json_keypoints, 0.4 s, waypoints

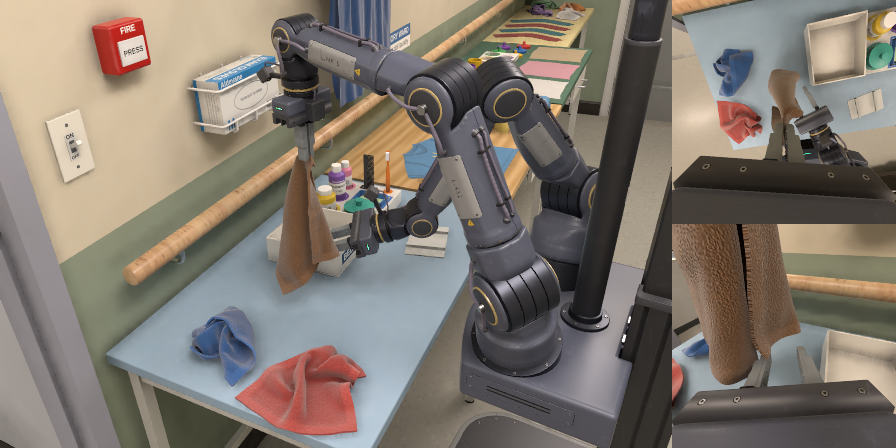R 509 100 141, 86 39 -33, 44 -89 10, 36. L 503 151 377, 0 0 -100, -18 -98 1, 4. Base. Camera -128 1002 830, 48 -72 -50, -84 -53 -4
{"right": {"points": [406.0, 52.8, 180.1, 496.9, 124.5, 138.0, 521.6, 75.0, 143.7]}, "left": {"points": [503.3, 151.2, 496.7, 501.0, 139.0, 376.8, 505.2, 162.3, 376.7]}, "base": [0.0, 0.0, 0.000]}

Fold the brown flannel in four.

{"right": {"points": [398.3, 68.6, 188.5, 498.1, 127.5, 146.9, 516.6, 75.7, 155.1]}, "left": {"points": [503.3, 151.3, 496.7, 501.4, 140.9, 376.8, 504.9, 160.6, 376.7]}}
